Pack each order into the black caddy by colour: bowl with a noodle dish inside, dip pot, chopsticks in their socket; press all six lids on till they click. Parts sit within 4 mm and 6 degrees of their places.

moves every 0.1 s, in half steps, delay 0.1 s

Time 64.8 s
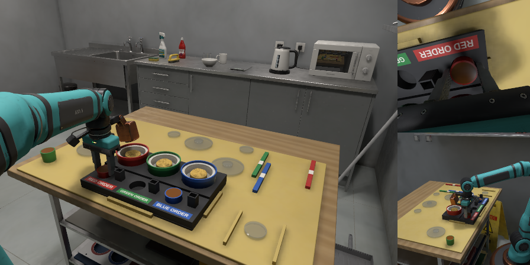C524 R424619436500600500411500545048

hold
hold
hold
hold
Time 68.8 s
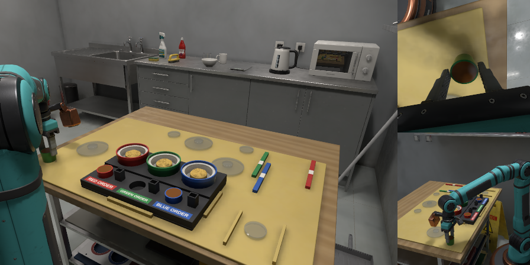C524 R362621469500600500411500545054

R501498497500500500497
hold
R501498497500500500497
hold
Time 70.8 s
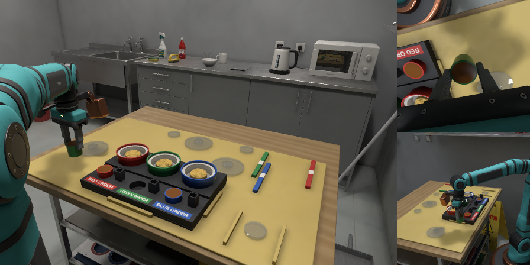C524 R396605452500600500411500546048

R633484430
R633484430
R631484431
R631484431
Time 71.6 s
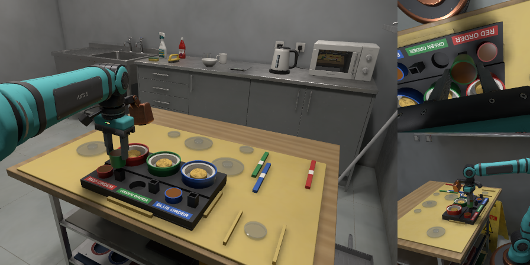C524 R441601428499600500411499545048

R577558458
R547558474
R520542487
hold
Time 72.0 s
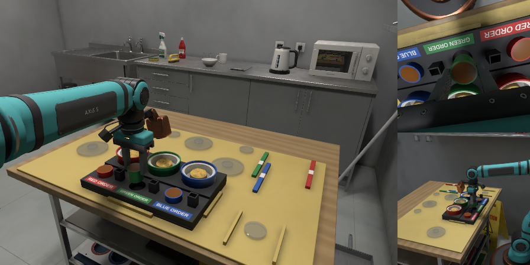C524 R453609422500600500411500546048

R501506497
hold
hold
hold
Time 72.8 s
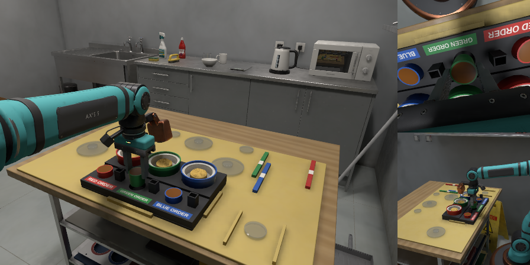C524 R454611421500600500411500545048

hold
hold
hold
R499516498
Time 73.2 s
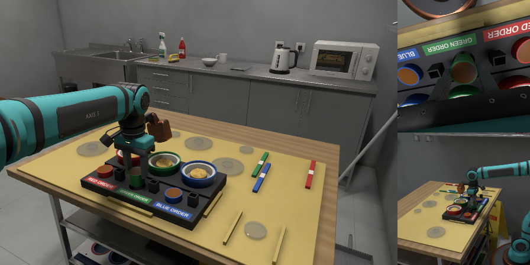C524 R454611421500600500411501545048

R498534496
R498546496
R498542496
R499526498
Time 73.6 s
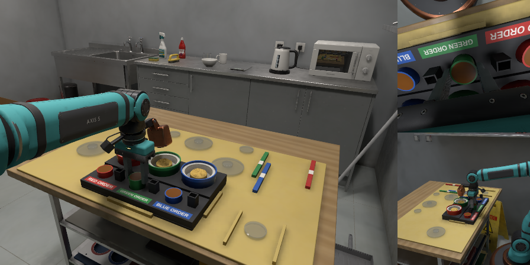C524 R454617421500600499411501545048

hold
hold
hold
R499498498501500502514
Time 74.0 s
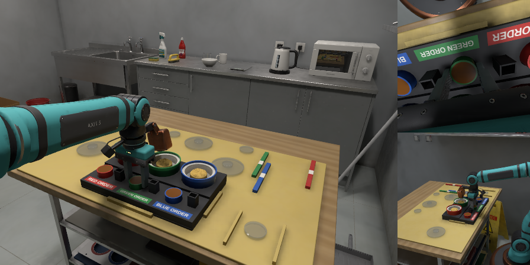C524 R454619421500600500411501545048

hold
hold
hold
hold
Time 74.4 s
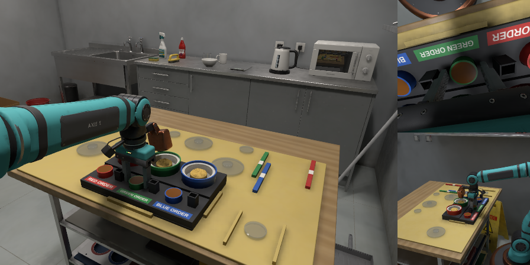C524 R454619421500600500411500545062

hold
R499476498
R504450498
R519422502498500501500
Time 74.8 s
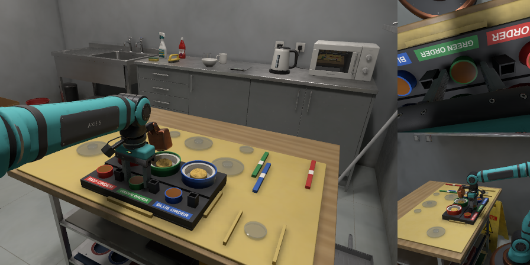C524 R454618421500600500411500545062

R544410507495500503500
R580422516491500505500
R610444523489500505470
R631474529490500503500
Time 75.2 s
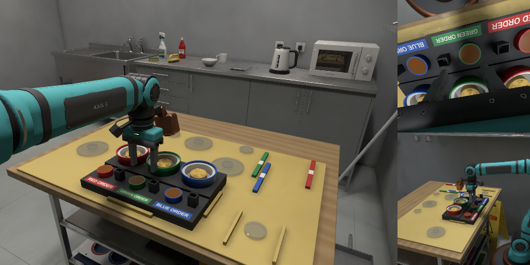C524 R461605423498600497411499545060

R639494529490500503500
R644506530492500502500
R645510528493500503500
R644510528493500503500
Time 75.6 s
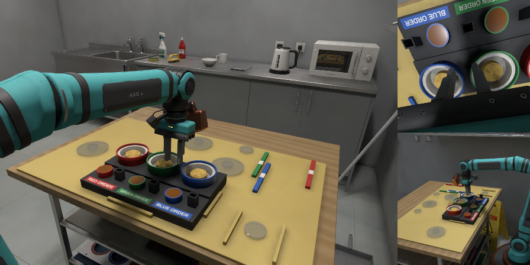C524 R484603428495600492411500545032

R643512529492500502500
R643512530492500502500
R642512530492500502500
R644512530492500502500
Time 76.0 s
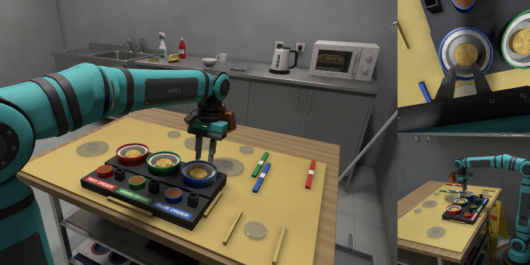C524 R507605433493599488411499546032

R642510531493500503500
R641510530493500503500
R641510530493500503500
R641510530492500501500
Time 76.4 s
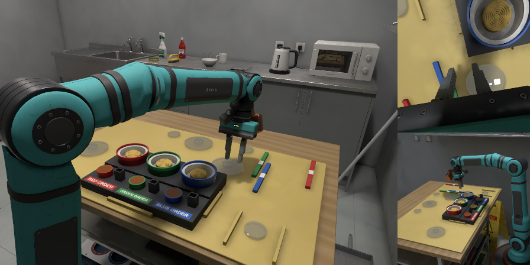C524 R528607438491598484411499546032

R641510531490500502500
R640510530492500501500
R640510530493500503500
R639510529493500503500
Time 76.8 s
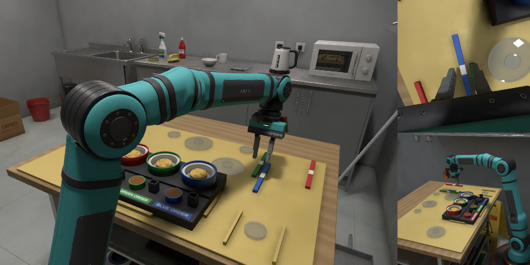C524 R554609444489597479411500546032

R639510529493500503500
R640510531493498503500
R638512532493498503500
R636516529493500503500
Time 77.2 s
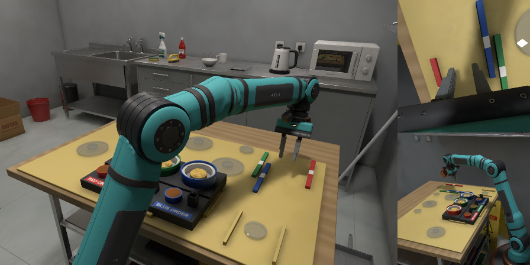C524 R577611449487596475411499546032

R628524527492500501500
R602532521492500501500
R571536514493500503500
R535526507
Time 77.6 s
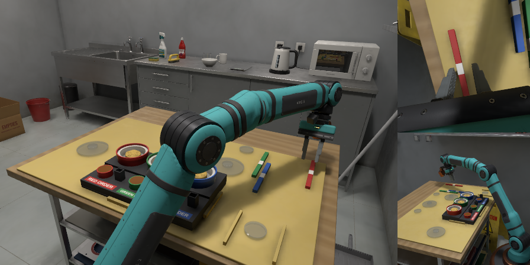C524 R598615453485595471411500546032

hold
R502502499
R497498499
hold
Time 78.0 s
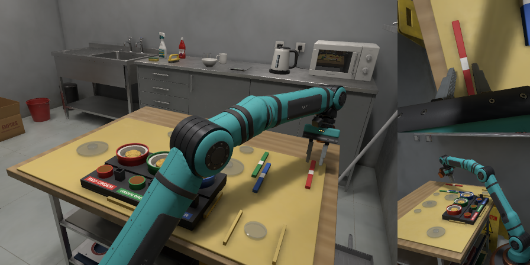C524 R601618454484594470411500546032

hold
hold
hold
R496494500
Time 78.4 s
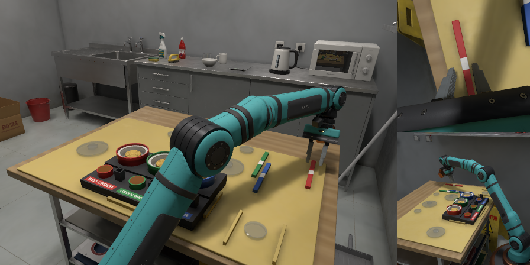C524 R601618454484594470411500546032

hold
hold
R496510500499500498497
R496524501499500498496
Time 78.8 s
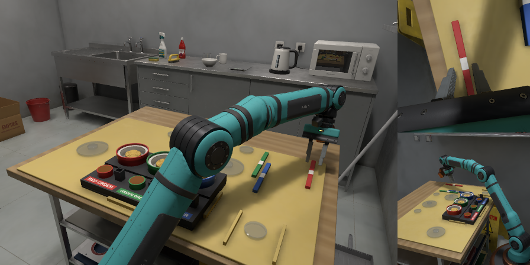C524 R601618454484594470411500546029

R496536501500500500497
R498538501
R497534499500500500497
R497526499
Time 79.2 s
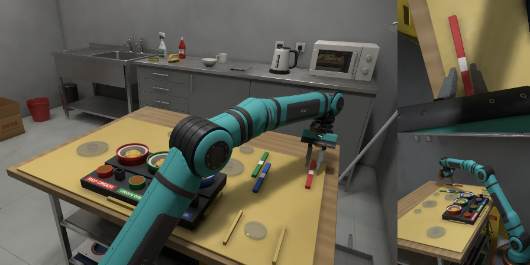C524 R601624454484594470411500546023

R497514499
hold
hold
R497498499502500499497
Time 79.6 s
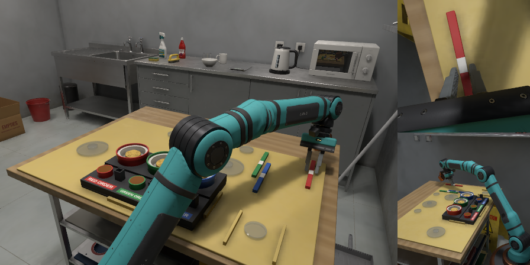C524 R601627454484594469411500546023

R497496499502500499496
R497496499500500500497
hold
R497498499500500500497
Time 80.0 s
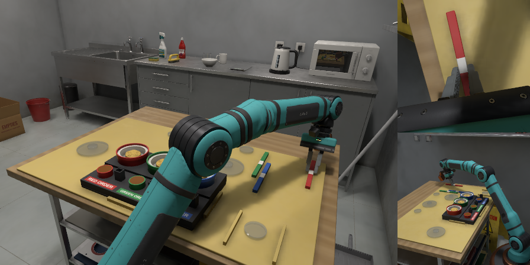C524 R601627454484594470411500546017

hold
hold
hold
R497474499502500499500
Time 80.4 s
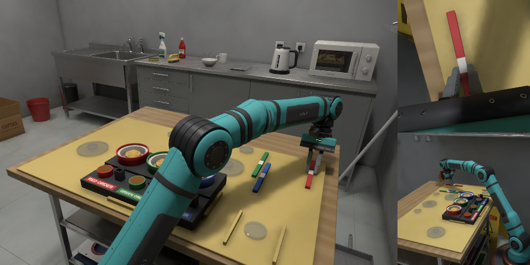C524 R601627454484594470411500546015

R497446499506500498500
R492408501512500493500
R480384499521500487500
R458374498528500484500
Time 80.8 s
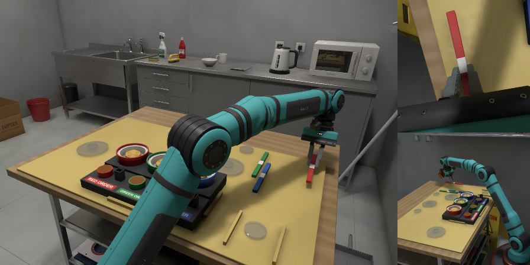C524 R600619454486595473411500546015

R434378493534500482500
R408398488534500483500
R388420485534500483500
R372442481533500485500
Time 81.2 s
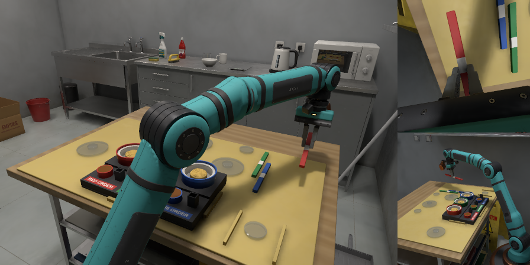C524 R590600453495599491411500546015

R363458480531500485500
R360466476529500486500
R359470477527500486500
R358468477526500486500
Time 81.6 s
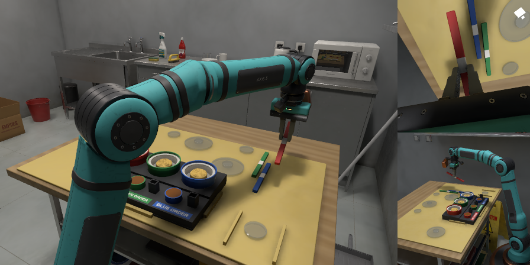C524 R568593450504600507411500546015

R359468477529500486500
R360468476529500486500
R359468477529500485500
R360468477527500486500
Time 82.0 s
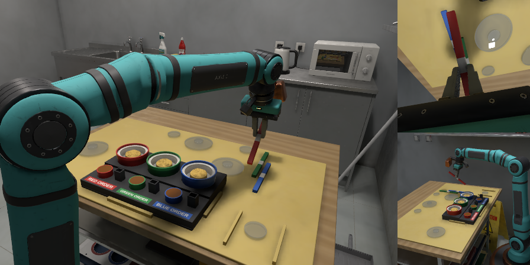C524 R546589447512597523411500546015

R359468477528500488500
R359468477527500487500
R359468475527500487500
R360466474527500487500
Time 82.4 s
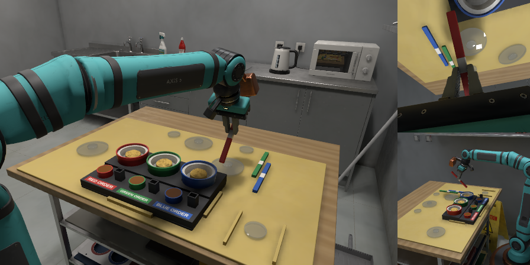C524 R523584443520591537411500546015

R359466476528498488500
R361466476530498486500
R359468476529498486500
R359468474528500487500
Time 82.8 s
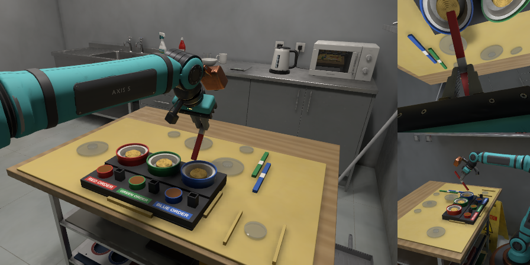C524 R500579440527582551411500546015

R361468475528500487500
R365466475526500488500
R369468476526500487500
R379470477524498488500
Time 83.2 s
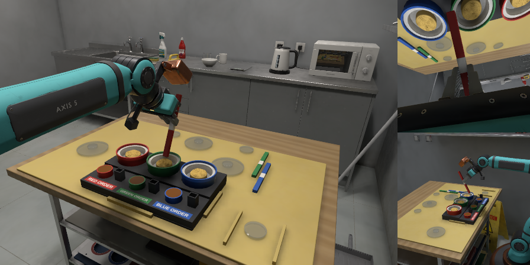C524 R480574436532572561411501546015

R390472479522498489500
R399476482521498491500
R408484486519500492500
R415492486519500492500
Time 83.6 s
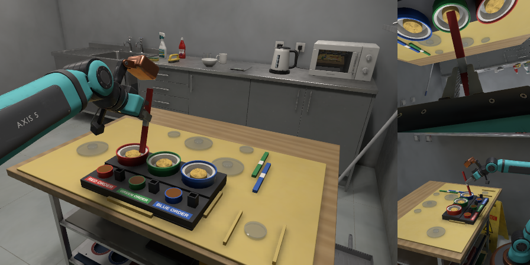C524 R459569432537560571411501546015

R419498488518500493500
R423510488519498491500
R427530490523498490500
R433552490528498486500
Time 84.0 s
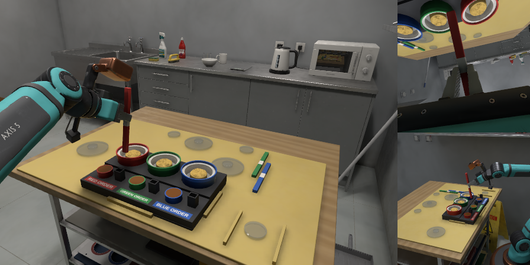C524 R446570430540550577411500546015

R449564494526498487500
R469562498520498490500
R486546502512500495500
R493524501506500497500
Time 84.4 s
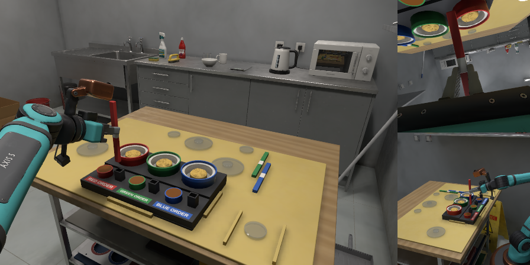C524 R438579429543536583411500545015

hold
hold
hold
hold
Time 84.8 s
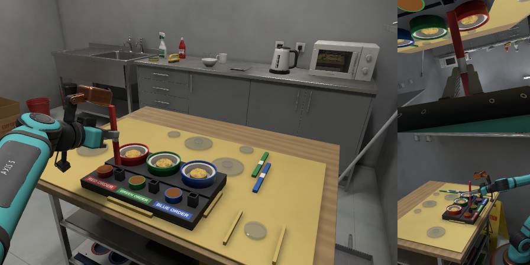C524 R438581429543534584411500545015

hold
R500500500
R501502501
hold
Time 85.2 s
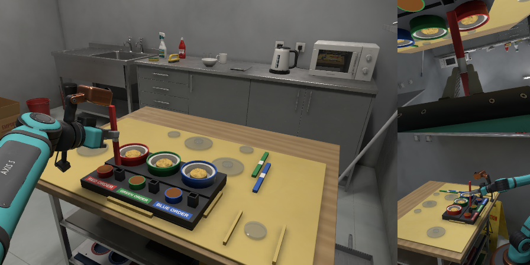C524 R438581429543534584411500545015

hold
hold
R500512500
R500526500
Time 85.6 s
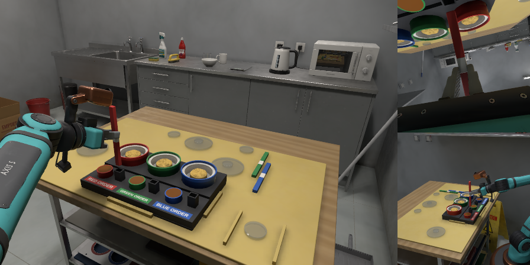C524 R438582429543534584411500545015

R500534500
R499534501
R499538501
R497544500
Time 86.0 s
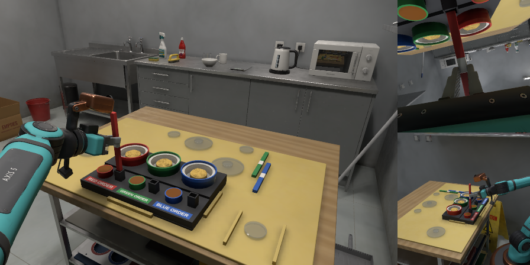C524 R439587429543534584411500545015

R497544500
R497540500
R499524501
hold
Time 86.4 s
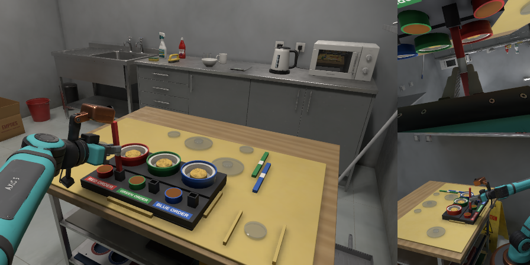C524 R438594429543534584411500545015

R500504500
hold
hold
hold
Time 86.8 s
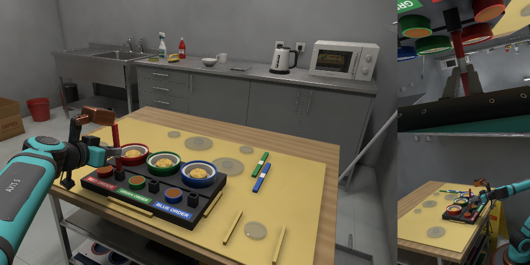C524 R438595429543534584411500545015

R499500501500500500521
hold
hold
hold
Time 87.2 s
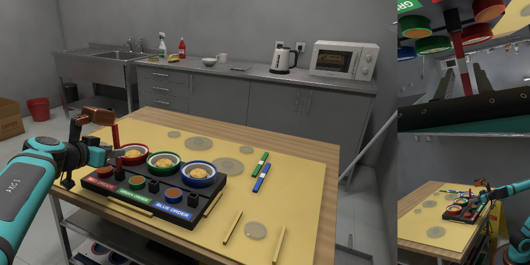C524 R438595429543534584411500545036

hold
hold
hold
R489490483
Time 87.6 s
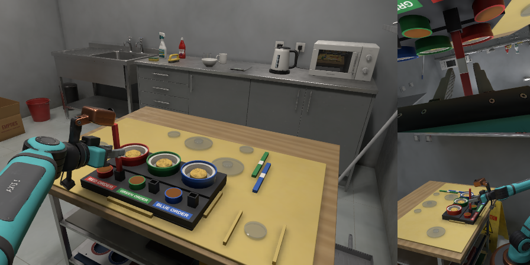C524 R438595429543534584411500545036

R482480468
R481470461499500501500
R484464471494500503500
R489444483488500505500
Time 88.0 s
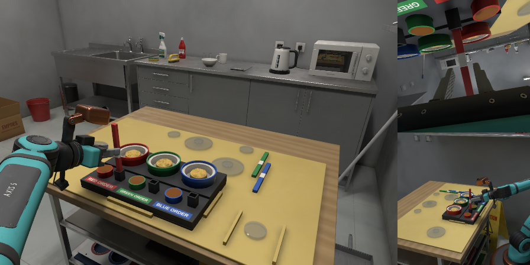C524 R436592425543534584411500545036

R493420493483500508500
R497392497477500513500
R504380502472500514496
R517388507469500517500
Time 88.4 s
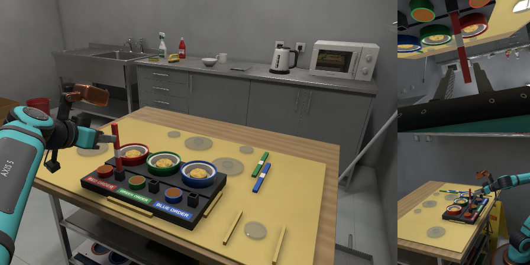C524 R436579423541545580411500546034

R530406513468500515500
R546432519469500516500
R556460526472500513500
R566486528476500512500
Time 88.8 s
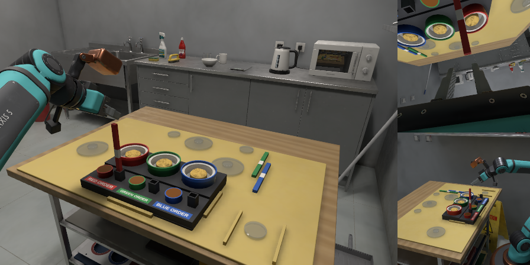C524 R441564425536562570411500545032

R570502531478500511500
R578516532478500511500
R588530537476500512500
R601542540474500513500
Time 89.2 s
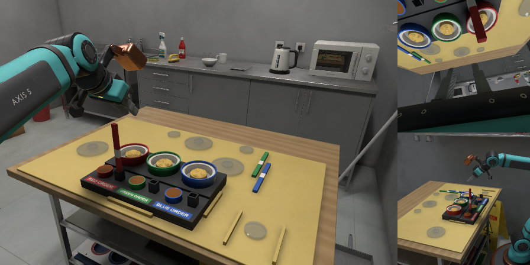C524 R452564430530573561411500545032

R611550545473502514500
R616552547472502513500
R620554548470502513500
R623554549469500512500
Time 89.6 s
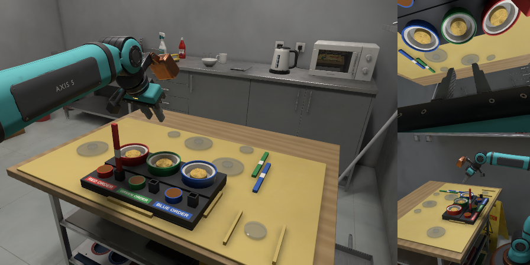C524 R470573437524584549411499545032

R623554547471500514500
R621554547470500513500
R621554546471500515500
R619554546469500515500
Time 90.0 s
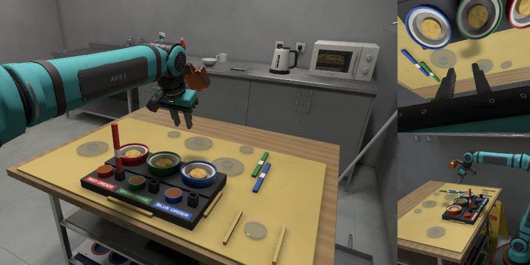C524 R490582446517593534411500545032

R620552546471500514500
R621552547471500514500
R621550546471500513500
R620550545469500514500
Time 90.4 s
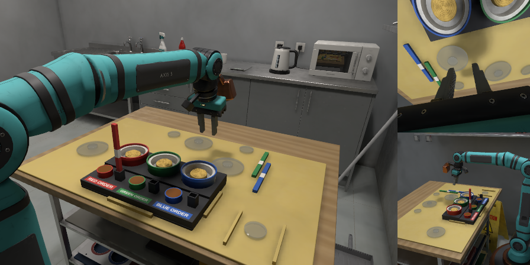C524 R510591453509598518411500545032

R619550547469500515500
R617550547469500515500
R620550547471500513500
R619550547471500513500
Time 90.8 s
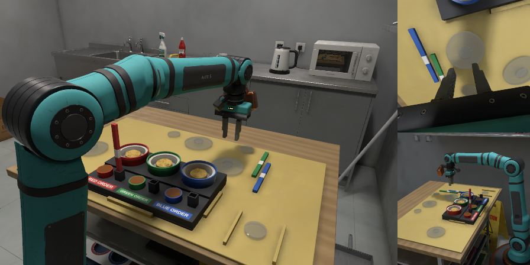C524 R527598460501600503411499545032

R619550546473500513500
R616554546475500512500
R612558545475500512500
R596560538475500512500
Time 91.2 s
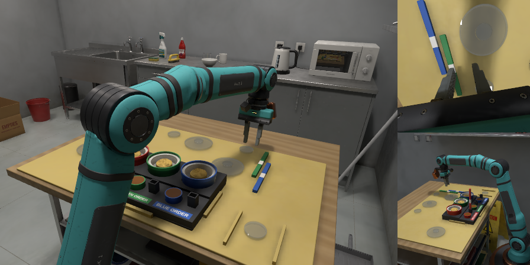C524 R550608469492599485411499545032

R570558526473500512500
R543546514476500510500
R518526506
R504508500493500503500
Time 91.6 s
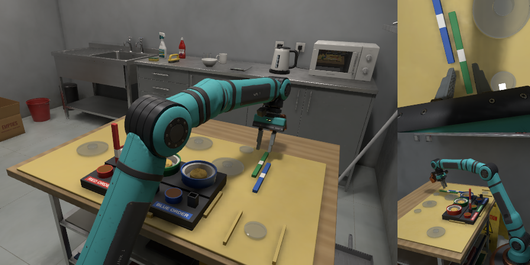C524 R562617474485595471411500545032

hold
hold
hold
hold
